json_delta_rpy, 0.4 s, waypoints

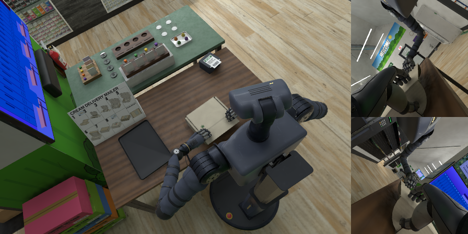R 339 -125 866, 16 66 -73, -24 74 62, 57, tips 16 11 125, 20 84 125, 3 83 125, -12 84 122, -28 86 109. L 322 89 866, 26 -63 -74, 11 78 -62, 57, tips 15 -11 125, 20 -84 125, 4 -83 125, -12 -84 122, -27 -86 109. Base. Camera -156 301 2111, 50 -9 -86, -49 -85 -19

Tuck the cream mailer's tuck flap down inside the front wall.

{"right": {"position": {"x": 3.7, "y": -3.7, "z": -2.9}, "rotation": {"roll": -1.8, "pitch": -8.2, "yaw": -0.7}, "grip": 0.54, "thumb": {"thumb_x": -1.2, "thumb_y": 4.2, "thumb_z": -0.1}, "index": {"index_x": 0.8, "index_y": -3.3, "index_z": 0.0}, "middle": {"middle_x": 1.2, "middle_y": 0.0, "middle_z": 0.0}, "ring": {"ring_x": 0.0, "ring_y": -0.2, "ring_z": 0.0}, "little": {"little_x": -0.2, "little_y": 0.6, "little_z": 0.0}}, "left": {"position": {"x": 2.3, "y": 4.7, "z": -2.3}, "rotation": {"roll": 3.0, "pitch": -8.3, "yaw": 0.5}, "grip": 0.53, "thumb": {"thumb_x": -1.9, "thumb_y": -5.6, "thumb_z": -1.0}, "index": {"index_x": 1.1, "index_y": 2.7, "index_z": 0.0}, "middle": {"middle_x": 0.0, "middle_y": 0.1, "middle_z": 0.6}, "ring": {"ring_x": 0.0, "ring_y": -0.1, "ring_z": 0.0}, "little": {"little_x": -0.8, "little_y": -0.2, "little_z": 0.0}}, "base": {"forward": 0.1, "left": 0.0, "turn_left": 0.0}}
